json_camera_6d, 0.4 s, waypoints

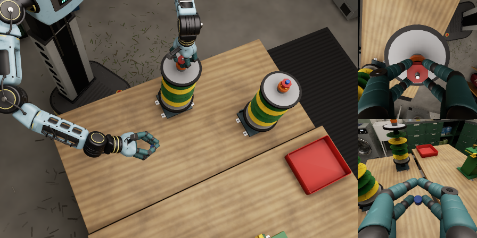R -93 96 1275, 85 5 53, 16 92 -35, 0, tips 19 -6 130, 19 7 130, -19 15 131, -19 -13 131. L 14 -230 1345, -9 36 93, -70 -69 20, 16, tips 19 16 130, 19 -16 130, -19 -15 130, -19 16 130. Base. Camera 1589, 8 -36 -93
{"right": {"position": [-0.093, 0.096, 1.275], "rotation": [0.504, -0.380, -0.776, 0.162, 0.924, -0.347], "gripper": 0.000, "thumb": [0.019, -0.006, 0.130], "index": [0.019, 0.007, 0.130], "middle": [-0.019, 0.015, 0.131], "ring": [-0.019, -0.013, 0.131]}, "left": {"position": [0.014, -0.230, 1.345], "rotation": [-0.711, 0.632, -0.309, -0.698, -0.687, 0.201], "gripper": 0.016, "thumb": [0.019, 0.016, 0.130], "index": [0.019, -0.016, 0.130], "middle": [-0.019, -0.015, 0.130], "ring": [-0.019, 0.016, 0.130]}, "base": [0.000, 0.000, 0.000]}

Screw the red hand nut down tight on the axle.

{"right": {"position": [-0.093, 0.096, 1.275], "rotation": [0.504, -0.380, -0.776, 0.162, 0.924, -0.347], "gripper": 0.000, "thumb": [0.019, -0.005, 0.130], "index": [0.019, 0.004, 0.129], "middle": [-0.019, 0.008, 0.129], "ring": [-0.019, -0.007, 0.129]}, "left": {"position": [0.015, -0.230, 1.345], "rotation": [-0.969, -0.248, 0.011, 0.234, -0.901, 0.366], "gripper": 0.001, "thumb": [0.018, 0.011, 0.128], "index": [0.019, -0.007, 0.127], "middle": [-0.019, -0.005, 0.127], "ring": [-0.019, 0.007, 0.127]}, "base": [0.000, 0.000, 0.000]}
